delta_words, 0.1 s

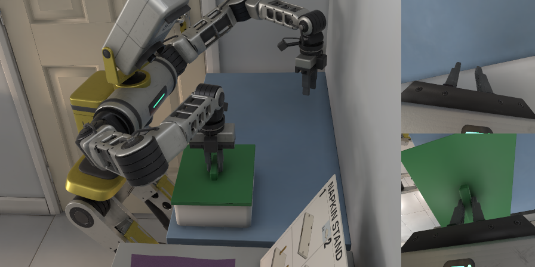R -28 829 1061, 1 100 1, 99 -1 -13, 17. L 266 794 1372, 0 100 0, 56 0 83, 34. Base. Camera 936, -4 56 83, 100 8 0

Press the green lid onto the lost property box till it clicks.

R down 6 tipaway 0 close 17 L right 0 B500500500
